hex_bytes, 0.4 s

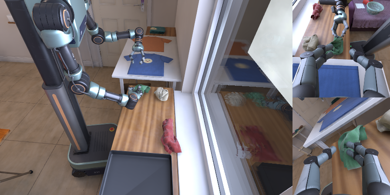R -69 775 963, 7 34 94, 87 44 -23, 25, tips 0 -22 145, 12 20 147, -12 20 147. L -65 635 1132, -7 65 -76, -100 0 8, 40, tips 0 29 145, 12 -28 146, -12 -28 147. Base. Camera 846, 1 66 75, 100 -1 0

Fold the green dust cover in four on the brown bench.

8037FE903800800800CD4800800800800800800800800800800800800800800800AE1800800800800800800800800800800800800
